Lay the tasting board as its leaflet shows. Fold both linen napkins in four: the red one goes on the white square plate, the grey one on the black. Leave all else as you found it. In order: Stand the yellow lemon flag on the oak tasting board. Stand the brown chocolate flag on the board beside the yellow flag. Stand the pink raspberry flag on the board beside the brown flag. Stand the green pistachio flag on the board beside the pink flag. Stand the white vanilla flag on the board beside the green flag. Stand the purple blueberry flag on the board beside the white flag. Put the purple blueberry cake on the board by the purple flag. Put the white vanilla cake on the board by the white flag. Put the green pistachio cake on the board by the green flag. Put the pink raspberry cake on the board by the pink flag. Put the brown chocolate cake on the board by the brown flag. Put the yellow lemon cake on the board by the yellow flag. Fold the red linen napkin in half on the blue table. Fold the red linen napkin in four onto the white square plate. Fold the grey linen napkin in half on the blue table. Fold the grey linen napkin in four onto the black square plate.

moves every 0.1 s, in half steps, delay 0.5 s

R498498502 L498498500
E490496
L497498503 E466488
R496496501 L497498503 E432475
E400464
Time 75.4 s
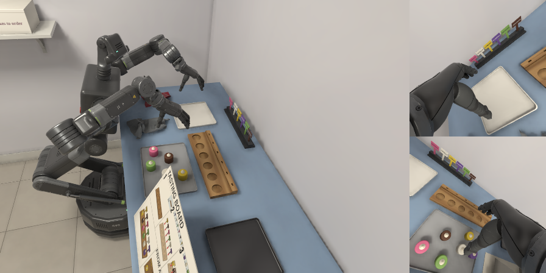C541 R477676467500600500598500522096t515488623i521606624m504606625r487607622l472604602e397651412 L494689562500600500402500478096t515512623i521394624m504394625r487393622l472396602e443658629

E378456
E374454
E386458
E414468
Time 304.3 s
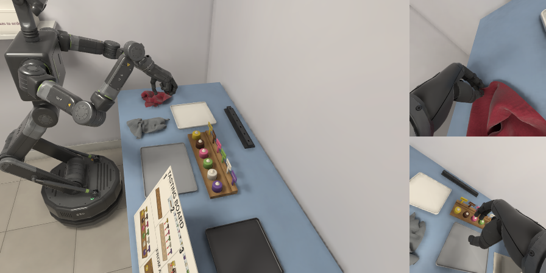C541 R464658500500600500599500516050t515514624i524579625m506579625r490541566l478539559e396663459 L454735625503600503435504424000t515462625i524447626m506447627r490460566l479461559e366678644

Li492514493r500500497
Lr500500497l501499498
Li493515492r500500497l500500498
Ll500500498
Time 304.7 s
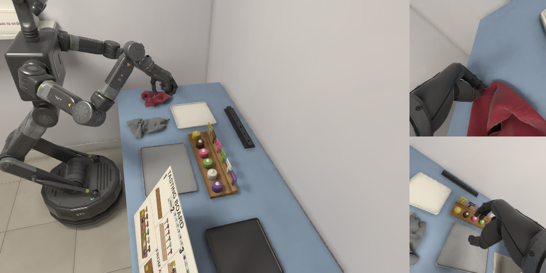C541 R464658500500600500599500516050t515514624i524579625m506579625r490541566l478539559e396663460 L454735625503600503435504424000t515461626i526450626m507448626r490460565l479461558e366678644

Lr500499497l500500498
L498498501l500499498
L496484501
L494468498r500499499l500499499
L495454496
L493448496r500499499e504472509
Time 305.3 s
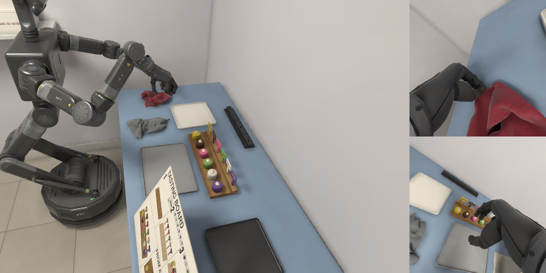C541 R464658500500600500599500516050t515514624i524579625m506579625r490541566l478539559e396663459 L454735625503600503435504424000t514459625i525453625m506449626r490460559l479460553e366678644

L493450496r500499499
L495456496
L497474497r499499499
hold
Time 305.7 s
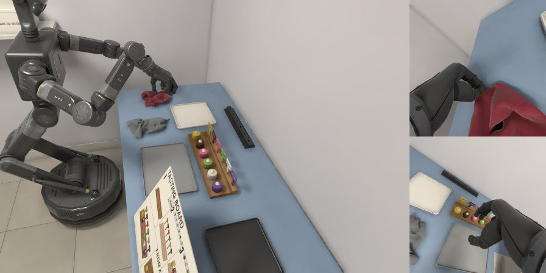C541 R465658500500600500599500516050t515514624i524579625m506579625r490541566l478539559e396663459 L453733625503600503435504424000t514458625i525453625m506449626r490459557l478459551e366677644

hold
hold
hold
hold
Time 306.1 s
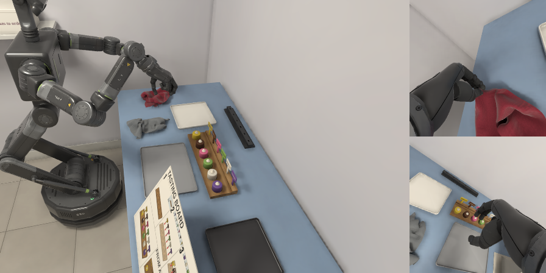C541 R464658500500600500599499516050t515514624i524579625m506579625r490541566l478539559e396663459 L452723624503600503435504424000t514458625i525453625m506449626r490458556l478458551e367672646

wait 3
L494482498503504497500
L491466495504506495500
L489452493504508493500
L490446491506508491500
L489442489507510489500
L487438488507512489500i493515493e495472517
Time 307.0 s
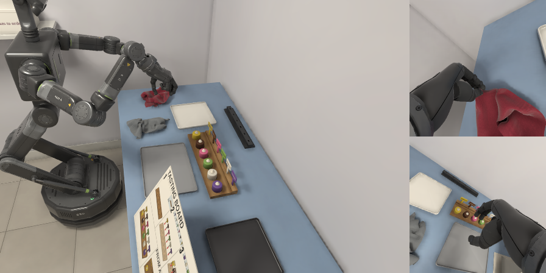C541 R465658500500600500599500516050t515514624i524579625m506579625r490541566l478539559e396663459 L452722624503600503435504424000t514458625i525453625m506449626r489457556l478458551e367671646

L486432490507512489500e495468517
L487428488507512489500e496468515
L485428486508512488500e496470514
L485424486509514488500
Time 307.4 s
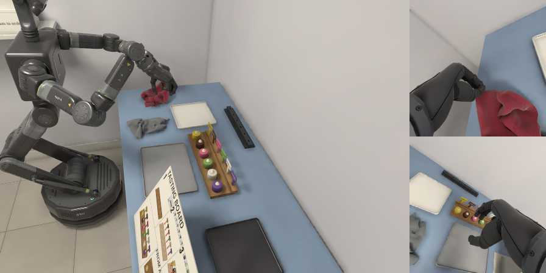C541 R464658500500600500599500516050t515514624i524579625m506579625r490541566l478539559e396663459 L451712622509599507431511429000t514458625i525453625m506449626r489457556l478458551e366669649

L485422486509514488500
L485420486510514486500
L483420485508514486500
L483422485508514488500e493464511
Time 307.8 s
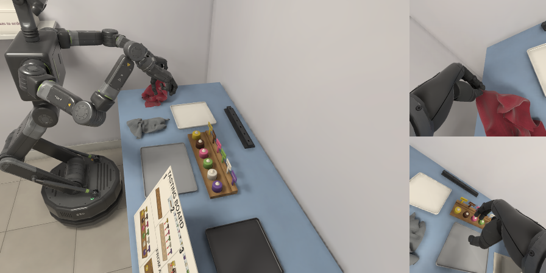C541 R464658500500600500599500516050t515514624i524579625m506579625r490541566l478539559e396663459 L449699619518598511426520436000t514459625i525453625m506449626r489457556l478458551e365663653

L485420486509514488500e494460509
L485422486510514486500e494462507
L485426486508512488500
L485428488508512488500
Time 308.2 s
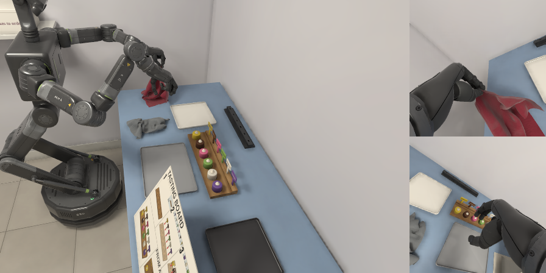C541 R464658500500600500599500516050t515514624i524579625m506579625r490541566l478539559e396663459 L447683616528595515423532445000t514459625i525453625m506449626r489457556l478458551e363656656

L486432490508512488500
L486436490507512489500
L488440491507510489500
L488444491506510491500e493472502
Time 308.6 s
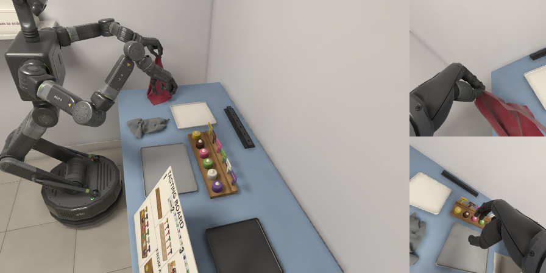C541 R464658500500600500599500516050t515514624i524579625m506579625r490541566l478539559e396663459 L444667613539590518421543455000t514459625i524453625m506449626r489457556l478458551e362649658

L489452493505508491500e494472500
L489460493504508493500e493480504
L493478496
hold
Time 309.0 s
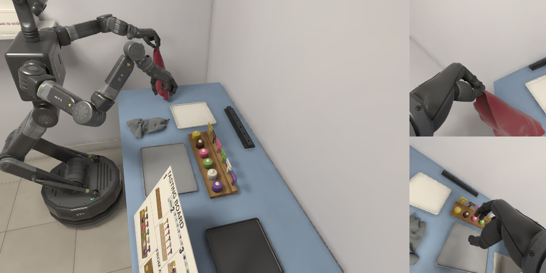C541 R464658500500600500599500516050t515514624i524579625m506579625r490541566l478539559e396663460 L442653610547586519421551465000t513459625i524453625m506449626r489457556l478458551e361643659

hold
L498498501
hold
hold
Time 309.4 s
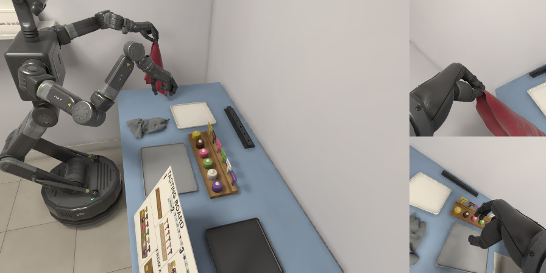C541 R464658500500600500599500516050t515514624i524579625m506579625r490541566l478539559e396663459 L441644608553583519422556471000t513459625i524453625m506449626r489457556l478458551e359638660

hold
hold
hold
hold
